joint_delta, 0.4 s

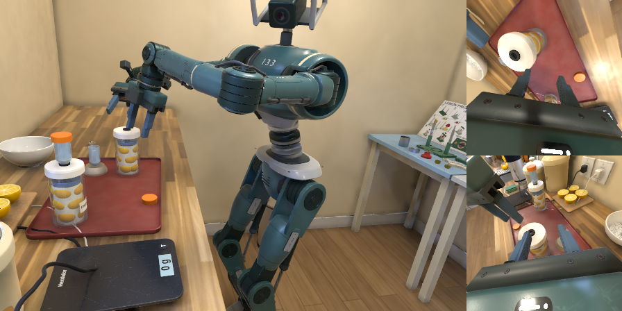R joints 77 55 -81 107 -80 27 -22, 539 -92 188, 46 78 -42, 87 -50 4, 54. L joints 91 22 -83 94 -100 88 -78, 507 34 166, 25 -9 -97, -49 85 -20, 53. Torso joints 454. Base. Camera 640 919 432, -42 -84 -35, -91 42 8

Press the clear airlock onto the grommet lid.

R516358514255598707323499 L437632526665384447971500 B500500500
